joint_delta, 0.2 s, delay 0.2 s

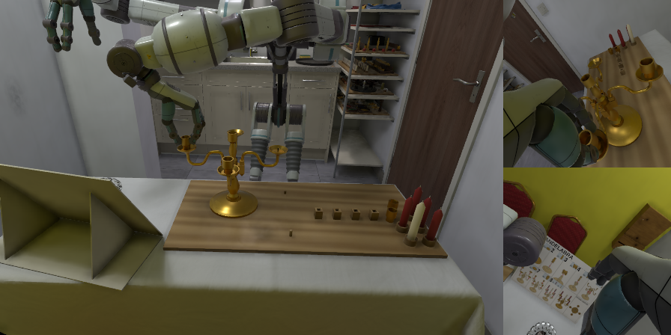R joints 33 97 14 114 89 -73 26, 604 -509 486, 0 0 -100, 100 0 0, 119, tips 21 -14 152, 30 130 154, 6 130 155. L joints 122 -13 -106 63 111 -115 -167, 639 -220 239, 0 3 -100, 46 -89 -3, 20, tips 22 -37 154, 34 -77 155, 9 -78 155. Torso joints 454. Base. Camera 1419 96 565, -88 -14 -46, -16 99 1

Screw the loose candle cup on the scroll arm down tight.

R499503501500502502501500i500500500m500500500 L459522556448574516751507t500505500i499494500m500495500 B500500500
